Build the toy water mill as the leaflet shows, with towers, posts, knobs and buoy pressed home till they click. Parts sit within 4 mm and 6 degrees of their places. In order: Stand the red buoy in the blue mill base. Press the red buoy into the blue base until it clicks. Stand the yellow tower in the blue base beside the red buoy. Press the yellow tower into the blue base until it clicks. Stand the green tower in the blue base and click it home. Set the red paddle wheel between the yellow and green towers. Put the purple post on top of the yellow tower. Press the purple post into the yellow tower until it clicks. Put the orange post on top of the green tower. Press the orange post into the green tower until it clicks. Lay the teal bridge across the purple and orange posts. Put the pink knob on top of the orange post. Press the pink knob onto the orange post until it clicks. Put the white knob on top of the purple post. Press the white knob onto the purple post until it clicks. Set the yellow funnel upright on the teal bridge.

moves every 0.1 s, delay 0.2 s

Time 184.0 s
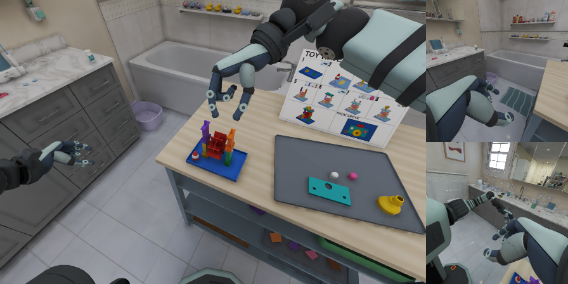C548 R504548311490578438401495509013t513521604i513557605m505537562r491534555e580529284 L409599322561567542557499418030t513490604i512431605m505464562r491466555e382595224 E506548

hold
hold
hold
hold
R506495492
R512489485
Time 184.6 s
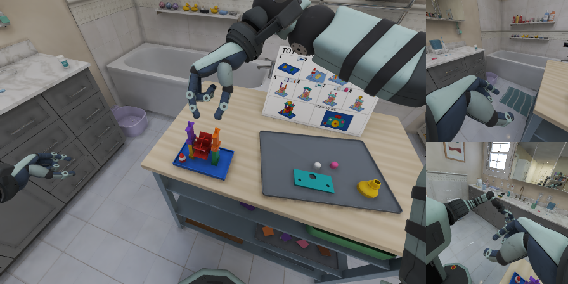C548 R500548311494578438400495504013t513521604i513557605m505537562r491534555e577529288 L405599317559567545561499421030t513490604i512431605m505464562r491466555e382595218 E503548

R519483478
R522480475
R522480475
R519482478
R515486483
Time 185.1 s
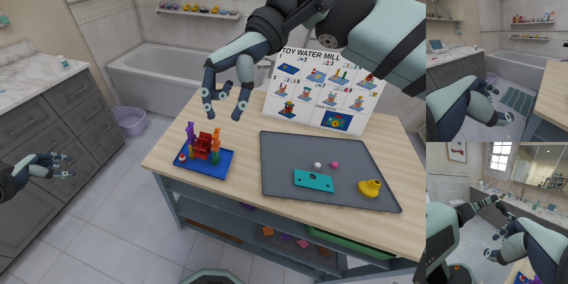C548 R508540301493578438400495504013t513521604i513557605m505537562r491534555e586526281 L404599317559567545561499421030t513490604i512431605m505464562r491466555e382595218 E503548

R511490488
R506495493
R503498497
hold
hold
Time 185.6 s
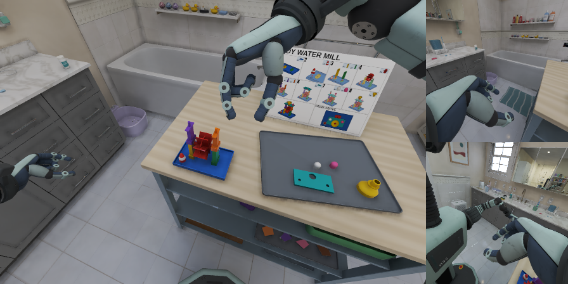C548 R513535296494578438400495504013t513521604i513557605m505537562r491534555e591526278 L404599317559567545561499421030t513490604i512431605m505464562r491466555e382595218 E503548

B501501500
B503508500
B506520500
B510535500
B514546500
B516552499
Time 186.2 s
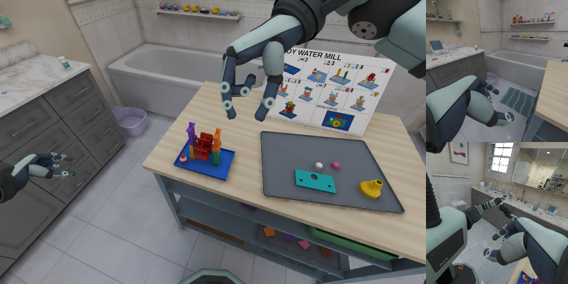C548 R513535296493578438400494504013t513521604i513557605m505537562r491534555e586526279 L404598318558568545561500421030t513490604i512431605m505464562r491466555e377595219 E503548

B515552499
B514548500
B511538500
B508525500
B503511500
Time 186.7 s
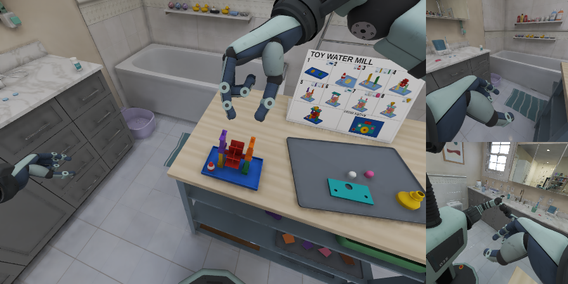C548 R513536296494578438400495504013t513521604i513557605m505537562r491534555e591526278 L405599317559567545561499421030t513490604i512431605m505464562r491466555e382595218 E503548

hold
hold
hold
hold
hold
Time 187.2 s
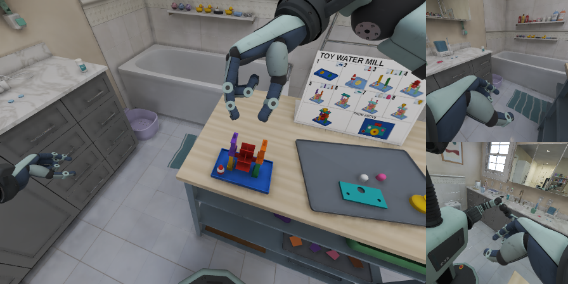C548 R514535296493578438400494504013t513521604i513557605m505537562r491534555e591526278 L405598317558568545561500421030t513490604i512431605m505464562r491466555e381595218 E503548

hold
hold
hold
hold
hold
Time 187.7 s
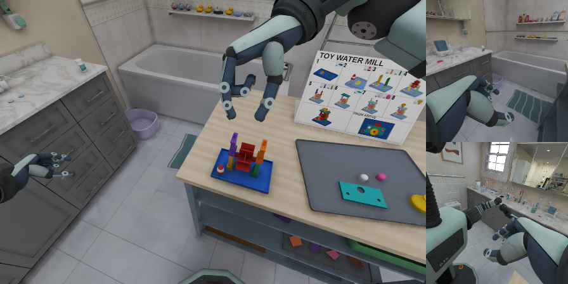C548 R513535296494578438400495504013t513521604i513557605m505537562r491534555e591526278 L405599317559567545561499421030t513490604i512431605m505464562r491466555e382595218 E503548

E492500
E471500
E448500
E438500
E451500
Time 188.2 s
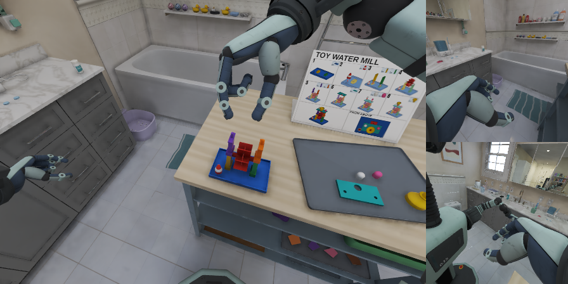C548 R509535296497578437400495498013t513521604i513557605m505537562r491534555e588526283 L400599311556567548566499425030t513490604i512431605m505464562r491466555e383595211 E500548

hold
hold
hold
hold
hold
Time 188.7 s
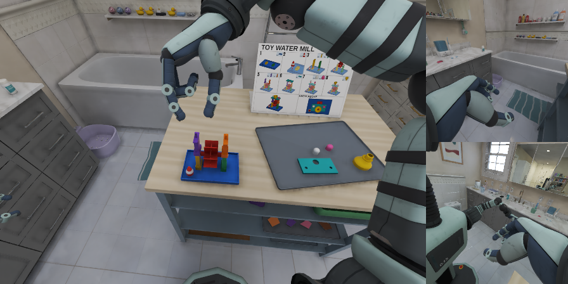C548 R496535296510578438403495478013t513521604i513557605m505537562r491534555e576526299 L386599289545567558579499439030t513490604i512431605m505464562r491466555e389595187 E488548

hold
R510506503502504499500t500498500i500501500
R519514507504508497500t500495500i500505500
R528520510506512495500t500492500i500508500
R533524512507514494500t500490500i500511500
R535527514508516494500t500488500i500511500
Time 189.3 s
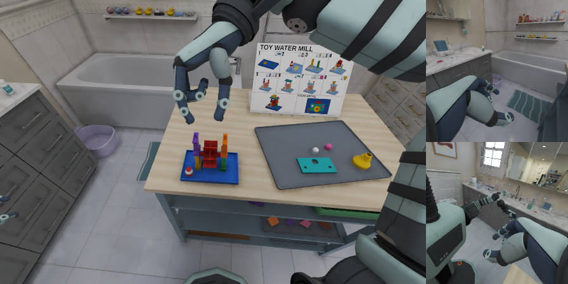C548 R502541299507580441401500487019t513517604i513561605m505537562r491534555e583523292 L386599289545567558580499439030t513490604i512431605m505464562r491466555e390595187 E488548

R534527514508516493500t500488500i500512500
R527521511506512494500t500488500i500511500
R519515508504509496500t500488500i500511500e506494480
R514512507503507497500t500488500i500511499e512503490
R514511506503506497500e517509497
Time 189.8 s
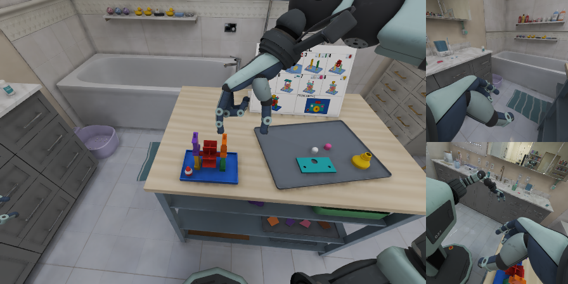C548 R516553306502586449401510512045t513500605i513579606m505537562r491534555e589515275 L385599289545567559580499439030t513490604i512431605m505464562r491466555e389595187 E488548

R516511505504506497500e516510499
R521515507505509496500e516511498
R526521510506512495500e518514498
R532525513507514494500e520517499
R535528514507516493500e520518500
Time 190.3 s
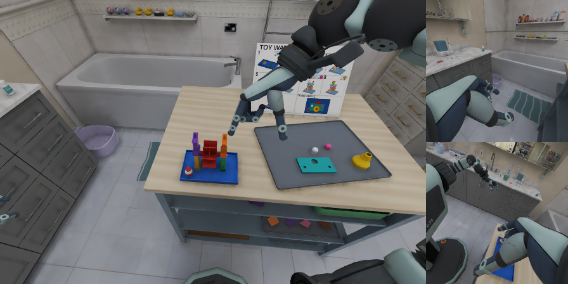C548 R525561311500590456405514528057t513492604i513587605m505537562r491534555e599521273 L385599289545567559580499439030t513490604i512431605m505464562r491466555e389595187 E488548

R536529515508517492500e520520500
R536530515508517492500e520522500
R535530515508516493500e520525501
R535529514507516493500e519528503
R535529514507517492500e518531504
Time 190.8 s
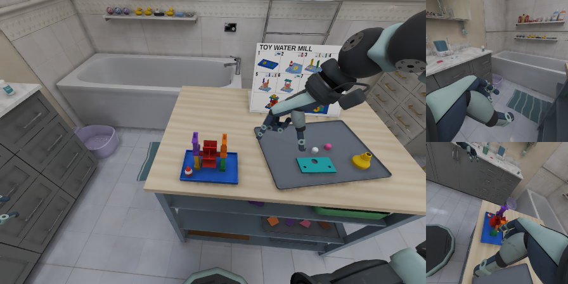C548 R543577320500595469419519556057t513492604i513587605m505537562r491534555e610533273 L385599289545567559580499439030t513490604i512431605m505464562r491466555e389595187 E488548

R535529515508517492500e516529502
R534530515508517493500e514525497
R534529515508516493500e513523495
R534529515508516492500e511523497
R534530515508516492500e510528500
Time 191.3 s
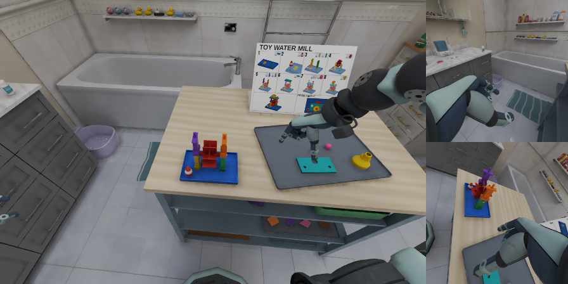C548 R561592328505598481443518580057t513492604i513587605m505537562r491534555e618548273 L385598289545567558580499439030t513490604i512431605m505464562r491466555e389595187 E488548

R534530515508517493500e509530500
R534529515508517493500e508529499
R534529514508516492500e507527498
R534530514508516492500
R532528514508516493500
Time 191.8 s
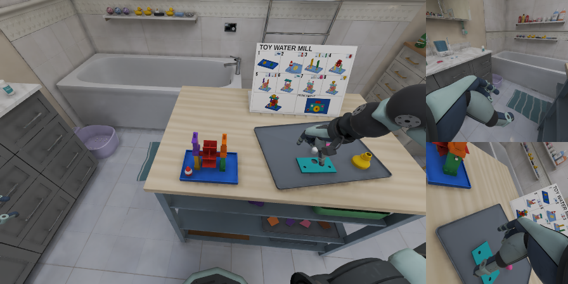C548 R579608337514599492471512595057t513492604i513587605m505537562r491534555e623563273 L385598289545567559580499439030t513490604i512431605m505464562r491466555e389595187 E488548

R530525514508515494500
R525521511506512495500
R518516507504509496500
R511509504503505497500
R505504501502502498500
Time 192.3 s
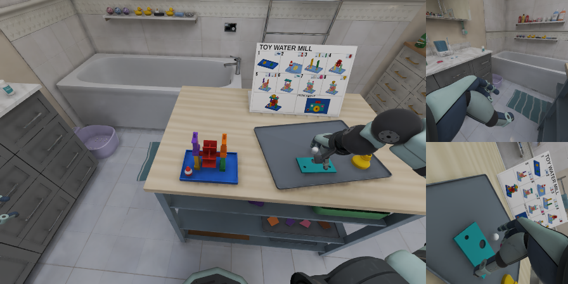C548 R593621344522597499495502600057t513492604i513587605m505537562r491534555e624571271 L385598289545567559580499439030t513490604i512431605m505464562r491466555e389595187 E488548

R501500500
hold
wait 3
R499499499
hold
hold
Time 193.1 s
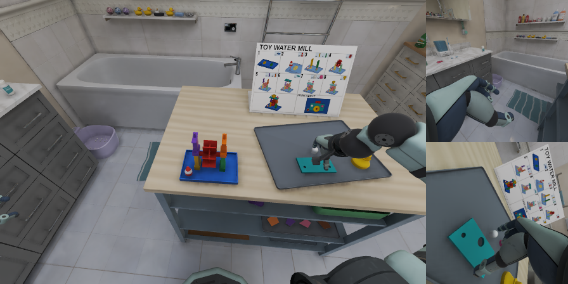C548 R594622345524597500497501600057t513492604i513587605m505537562r491534555e624571271 L385598289545567559580499439030t513490604i512431605m505464562r491466555e389595187 E488548

hold
R501509499
R502519499
R504522499
R504520499
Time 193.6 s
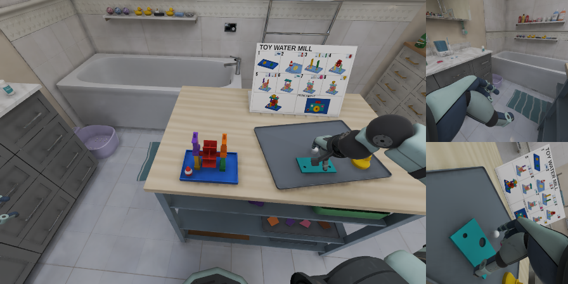C548 R594626345524597500497501600057t513492604i513587605m505537562r491534555e624573271 L385598289545567559580499439030t513490604i512431605m505464562r491466555e389595187 E488548

R503517499501500499500
R502515498
R501509499
hold
hold
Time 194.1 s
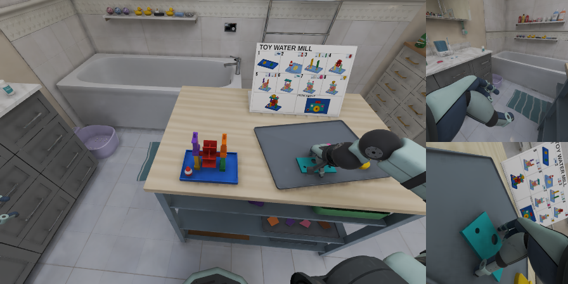C548 R596634345525597501497500600057t512492604i513587605m505537562r491534555e625577269 L385598289545567559580499439030t513490604i512431605m505464562r491466555e389595187 E488548

hold
Rt500506501i500495501
Rt500507501i500494501
Ri500494501
Rt501506500i501494500
Rt501506500i501494500
Rt501506500
Rt501507501i500493501
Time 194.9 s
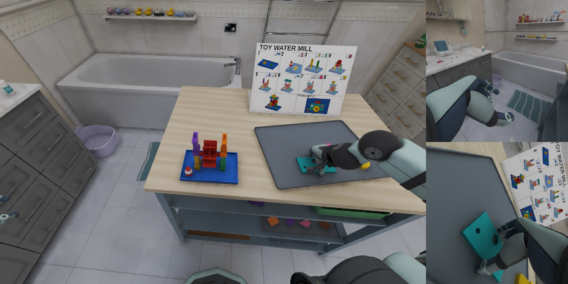C548 R596634345525597501497500600050t512496604i512582605m505537562r491534555e625577269 L385599289545567559580499439030t513490604i512431605m505464562r491466555e389595188 E488548

Rt501507501i500492501
Rt501507501
hold
Rt502500500i501500500
Rt502507501i501493501
Rt502514500i502486500m500500497r500500498
Rt502519500i502481500
Rr500500497
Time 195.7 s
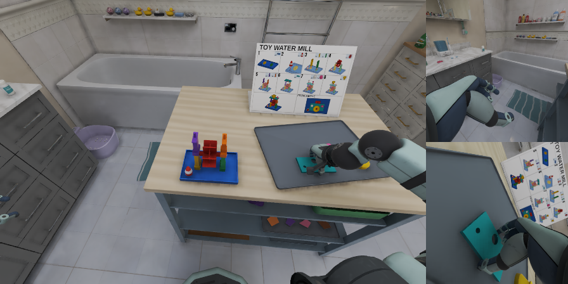C548 R596633345525597501497500600042t511502605i512576605m505537562r491534555e625577269 L385599289545567559580499439030t513490604i512431605m505464562r491466555e389595188 E488548

Rt502518499i502482499m500500497
Rr500500498
Rm500500497r500500498
hold
Rt502518500m500500498r500500498
hold
Rm500500498r500501498
R500495498
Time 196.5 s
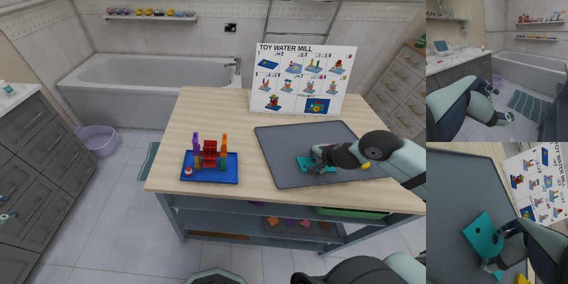C548 R596633345525597501497499600041t511503604i512575605m505537555r491534550e625577269 L385599289545567559580499439030t513490604i512431605m505464562r491466555e389595188 E488548

R500482498
R495471499500495501500i501482499m500501498r500501499
R487468498500488501500
R481471497500483500500
R479475497500481500500
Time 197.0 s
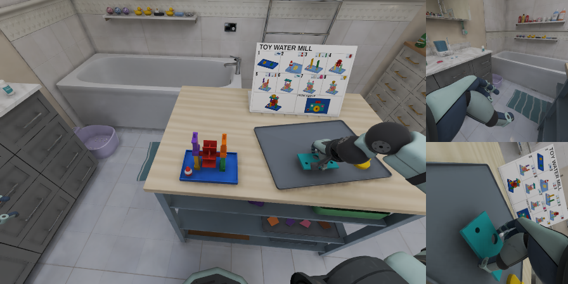C548 R593624344524597502489500599041t512503605i513575605m505538553r491535548e625575269 L385598289545567558580499439030t513490604i512431605m505464562r491466555e389595187 E488548

R478478498500480500500r500501499
R479480498500480500500
R479479498500480500500
R479479497500480500500
R479479498500480500500
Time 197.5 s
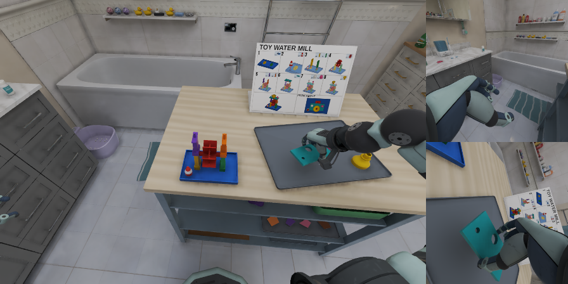C548 R582613344522597510455501589041t512503605i513575605m505538552r491536547e624572270 L385598289545567559580499439030t513490604i512431605m505464562r491466555e389595187 E488548

R479479498500480501500
R479479498500480501500
R479479497500480501500e496488507
R479479497500480500500
R479481497500480500500
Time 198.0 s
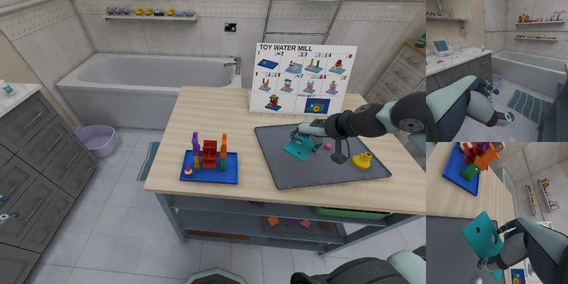C548 R570602343516597518426500567041t512503605i513575605m505538552r491536547e623565272 L385598289545567559580499439030t513490604i512431605m505464562r491466555e389595187 E488548

R479480498500480500500
R479481498500481500500
R479482498500481501500
R479484498500480501500
R480485498500480500500
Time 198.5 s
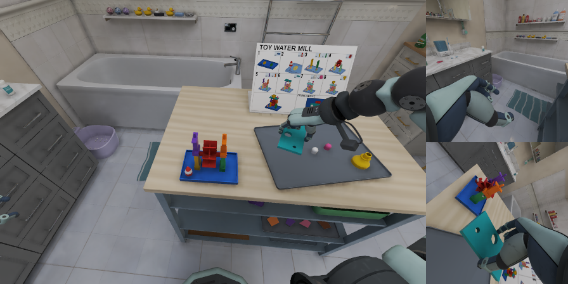C548 R559592343509597522407500537041t512503605i513575605m505538552r491536547e620556277 L385599289545567559580499439030t513490604i512431605m505464562r491466555e389595187 E488548

R479486498500480500500
R479487498500480501500
R479489498500480501500
R480490498500480500500
R480491498500480500500
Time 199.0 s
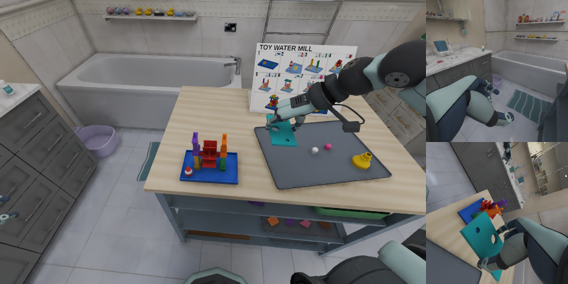C548 R547585342500597524400500501041t512503605i513575605m505538552r491536547e613547282 L385599289545567559580499439030t513490604i512431605m505464562r491466555e389595187 E488548

R479493498500480500500
R479494498500480500500
R479495499500480501500
R480496499500481501500
R480498498500481500500
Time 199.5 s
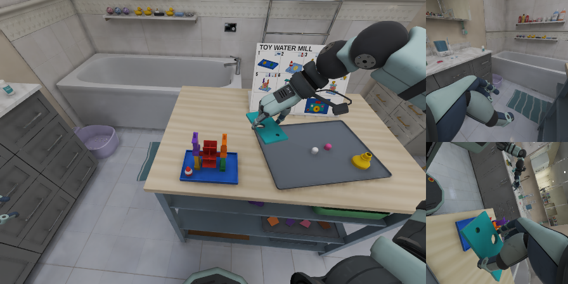C548 R536582341491597522406499465041t512503605i513575605m505538552r491536547e603539290 L385599289545567559580499439030t513490604i512431605m505464562r491466555e389595187 E488548

R479499498500480500500
R479499499501480500500
R479499499501480500500
R480499498500480500500
R480500498500480501500
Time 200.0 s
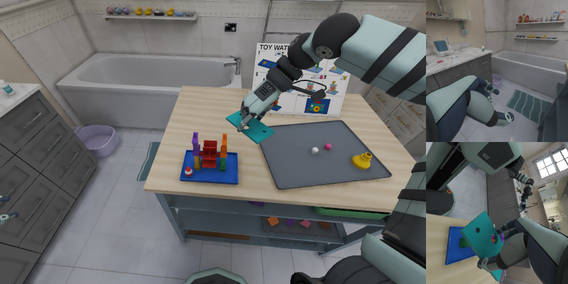C548 R525581341484597518425500434041t512503605i513575605m505538552r491536547e589532296 L385599289545567559580499439030t513490604i512431605m505464562r491466555e389595187 E488548

R479500499500481501500
R479500499500481500500e465489506
R479500499500480500500e465489504
R480499498501480500500
R480499499501480500500
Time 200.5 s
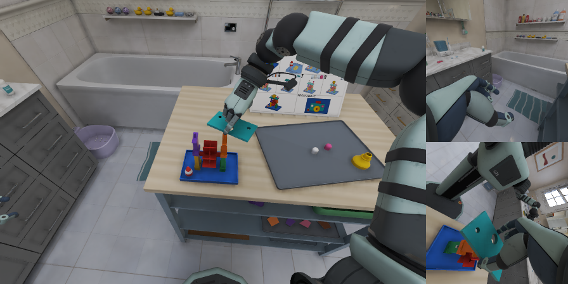C548 R513582340478597510454499411041t512503605i513575605m505538552r491536547e572526300 L385599289545567559580499440030t513490604i512431605m505464562r491466555e390595187 E488548

R480500499500480500500
R481501499500481500500e471505508
R482501499500483501500e477507507
R488504499500487501500e483507507
R494510499500493501500e490507506
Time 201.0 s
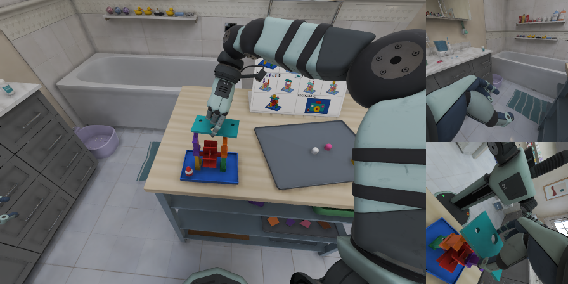C548 R502582340476597502487499401041t512503605i513575605m505538552r491536547e556527303 L386599289545567559580499440030t513490604i512431605m505464562r491466555e390595187 E488548

R499511499e496505504
R500506499501499500500e498503502
hold
R501499499500500500500
hold
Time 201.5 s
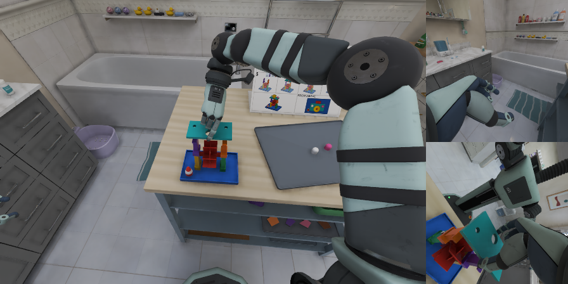C548 R500586340475597501494500400041t512503605i513575605m505538552r491536547e553528305 L386599289545567559580499439030t513490604i512431605m505464562r491466555e390595187 E488548

hold
R502500499
hold
R501503498
R501507497500500501500
R501509498
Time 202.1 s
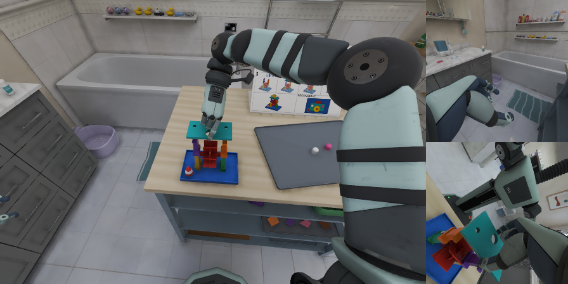C548 R500586340475597501494499400041t512503605i513575605m505538552r491536547e554528305 L386599289545567559580499439030t513490604i512431605m505464562r491466555e390595187 E488548

R501509499
R501510499
R502511499
hold
R501502499
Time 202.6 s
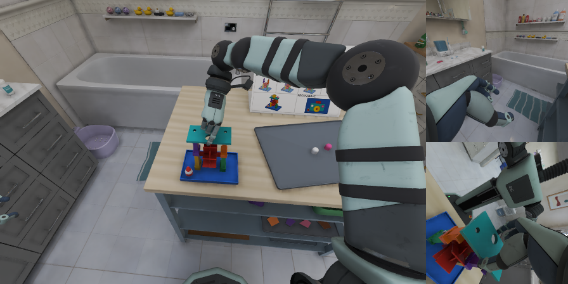C548 R500591339475597501494499400041t512503605i513575605m505538552r491536547e554530306 L386599289545567559580499439030t513490604i512431605m505464562r491466555e390595187 E488548

R501499499
hold
hold
hold
R502499499
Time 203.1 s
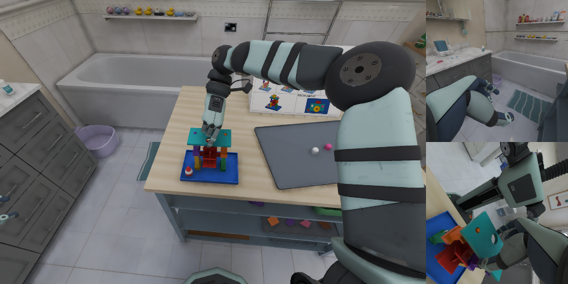C548 R500592339475597501494499400041t512503605i513575605m505538552r491536547e554530306 L386599289545567559580499439030t513490604i512431605m505464562r491466555e390595187 E488548

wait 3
R502504499
R502508499
R502507499
hold
hold
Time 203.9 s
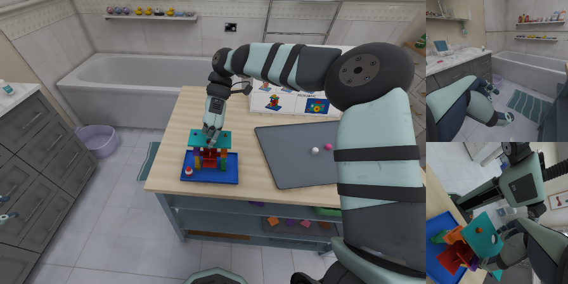C548 R500594339475597501494499400041t512503605i513575605m505538552r491536547e554531307 L386599289545567559580499439030t513490604i512431605m505464562r491466555e390595187 E488548

hold
R501501499t500509500i500491500
Rt501500500i500500501
Rt500499500i500501500
hold
Rt500499500i500500499
Ri500501500
Rt500495500i500505500
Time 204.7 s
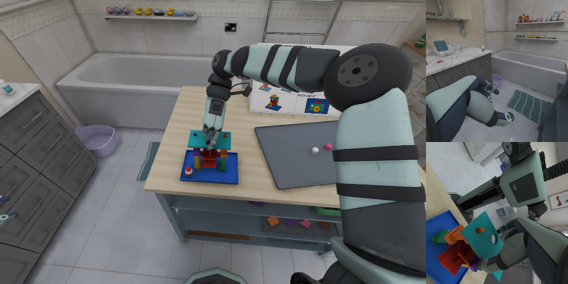C548 R500595339475597501494499400045t512500604i513577605m505538552r491536547e554531307 L386599289545567559580499439030t513490604i512431605m505464562r491466555e390595187 E488548

Ri500506500m500499504r500499504
Rm500499505r500497505
R502498499t501499500r500498506
R503487499m500500505r500499505
R505474499m500500505
R507462499500502500500r500500502
